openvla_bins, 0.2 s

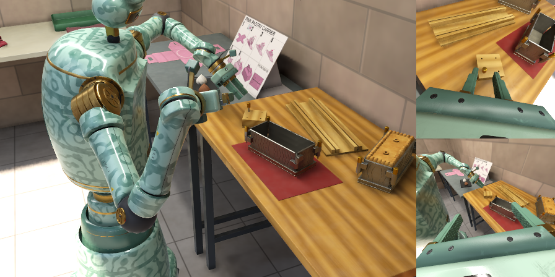R -2 -95 1097, 27 -16 95, 95 -12 -29, 110. L 126 -170 1676, 67 74 1, -49 46 -74, 33. Base. Camera 799, -4 -87 -50

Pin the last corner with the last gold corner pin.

128 128 128 128 128 128 255 138 140 130 128 135 133 77 128 128 128
